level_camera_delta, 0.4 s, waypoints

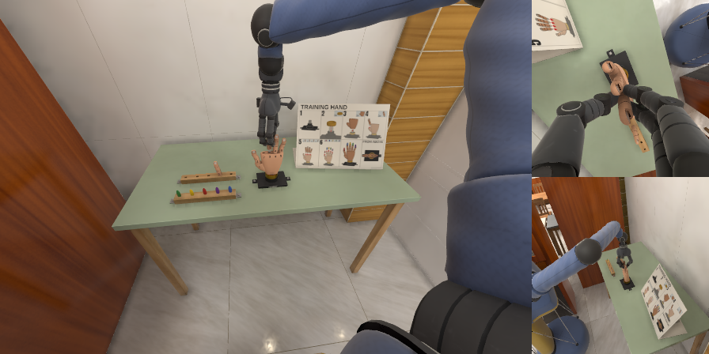R 15 358 660, 0 100 -2, -36 -2 -93, 5, tips 0 -13 176, 15 13 177, -15 16 178. Base. Head -18 39. Camera 562, 0 64 77, 100 0 0

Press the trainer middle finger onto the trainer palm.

R500509500500500500495t500519492i500487495m500481492 E501500
